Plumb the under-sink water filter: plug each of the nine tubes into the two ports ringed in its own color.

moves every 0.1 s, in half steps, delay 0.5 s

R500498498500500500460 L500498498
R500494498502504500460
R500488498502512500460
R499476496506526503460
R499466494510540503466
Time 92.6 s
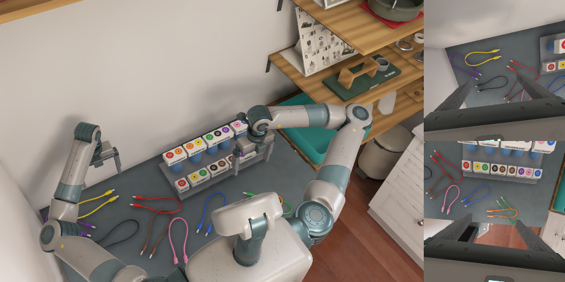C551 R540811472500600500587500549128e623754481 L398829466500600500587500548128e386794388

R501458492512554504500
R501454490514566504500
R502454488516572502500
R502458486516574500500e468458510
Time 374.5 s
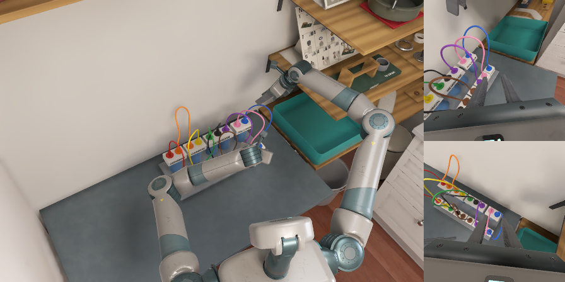C551 R555801554459586530558500581040e639746469 L555835511528572564592500460039e460814443

hold
hold
hold
hold
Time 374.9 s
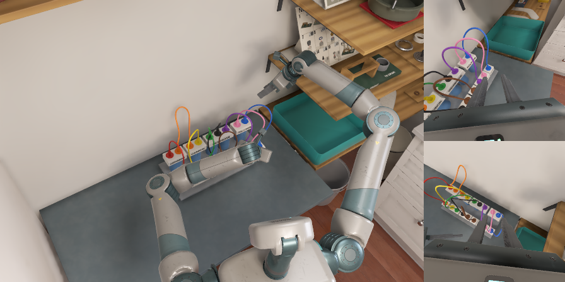C551 R555789550459586530558500581040e639742467 L555833510529572563591500459039e459813443

hold
hold
hold
hold
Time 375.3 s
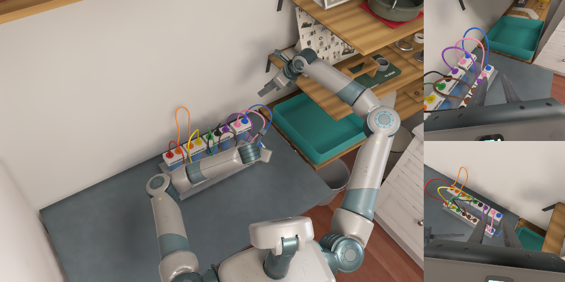C551 R555788550459586529558500581040e639742466 L555833510529572563591500459039e459813443

hold
hold
hold
hold
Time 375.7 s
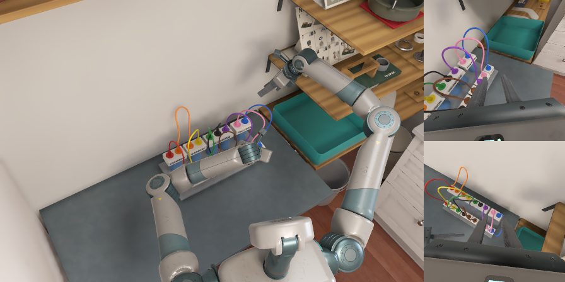C551 R555788550459586529558500582040e639742466 L555833510529572563591500459039e459813443

hold
hold
hold
hold
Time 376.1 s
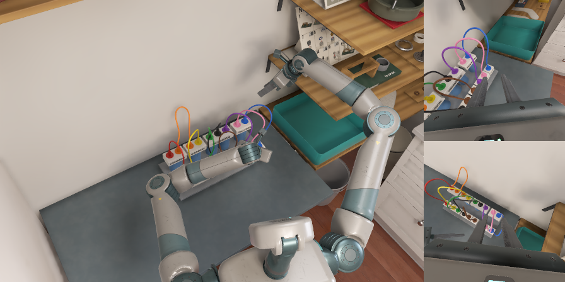C551 R555788550459586529558500582040e639742466 L555833510529572563591500459039e459813443

done
